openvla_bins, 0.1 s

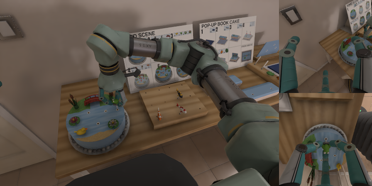R -93 31 539, 0 69 72, -20 71 -68, 22, tips 0 -17 147, 18 10 147, -16 9 146. L -418 -7 341, 19 -30 93, 96 -15 -24, 142, tips 0 82 147, 71 -41 147, -71 -41 147. Base. Head -19 46. Camera 551, 0 -69 -72

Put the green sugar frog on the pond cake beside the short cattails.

128 130 131 128 128 128 12 128 128 128 128 128 128 128 128 128 128 128 128 128 128 128 255 128 128 128 128 128 128 128 128 128 128 128 128 128 128
